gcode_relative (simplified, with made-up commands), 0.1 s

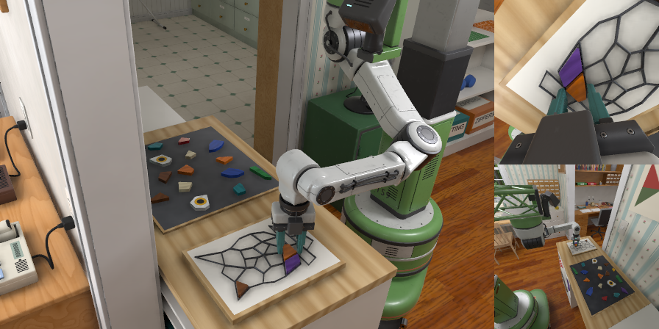R 711 288 39, 0 0 -100, 87 -49 0, 37. Base. Camera 1259 920 818, -46 -70 -55, -84 54 3

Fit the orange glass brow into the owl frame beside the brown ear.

G91 G1 X0.1 Y0.1 Z5.5
